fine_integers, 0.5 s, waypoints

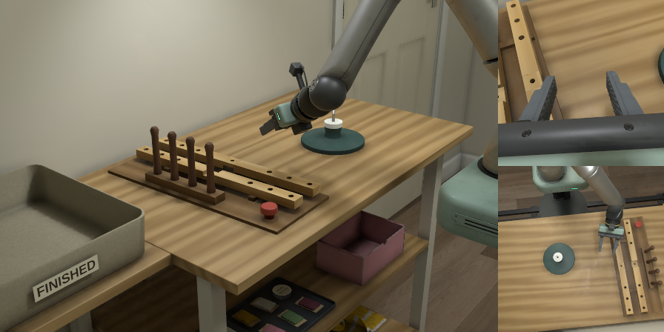R 524 243 121, 78 -21 -59, -25 -97 0, 57. Base. Camera -408 1398 687, 60 -68 -41, -75 -66 -2
52370,24337,12064,26768,-3417,13623,5662,0,0,0

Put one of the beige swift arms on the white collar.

55076,38175,9343,28170,781,14345,5662,0,-14,0
